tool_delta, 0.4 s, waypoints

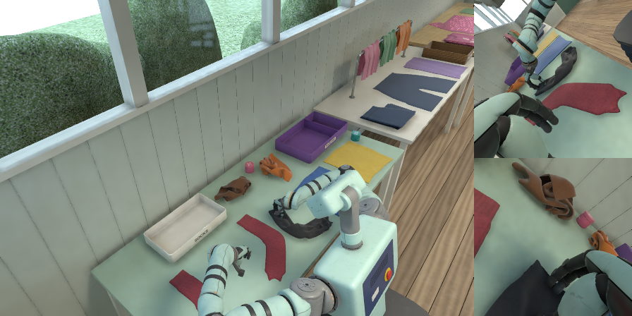R 146 1248 1223, -1 100 5, -37 -5 93, 38, tips 13 14 104, 18 64 105, 3 65 105. L -31 1130 846, 5 99 9, -52 10 -85, 48, tips 13 -9 105, 18 -70 105, 4 -69 105. Base. Camera 1267, -3 59 80, 100 5 0

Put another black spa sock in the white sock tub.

R500500508500500500501t500500500i500501500m500500500 L500500500500500500499t500500500i500500500m500500500 B500500500
